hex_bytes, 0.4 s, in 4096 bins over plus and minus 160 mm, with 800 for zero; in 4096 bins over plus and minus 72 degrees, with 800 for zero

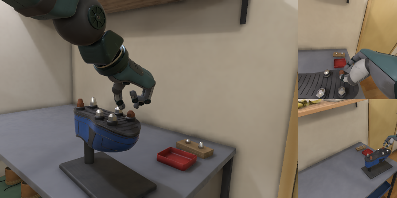R -40 102 488, -18 82 54, 94 -1 33, 11, tips 16 27 124, 16 62 124, 6 44 73. Base. Camera 328, 1 17 98, 100 -4 0

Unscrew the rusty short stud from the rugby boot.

7F98058197FA80480CD9E7F27CB8137E885881A80180280C800800800
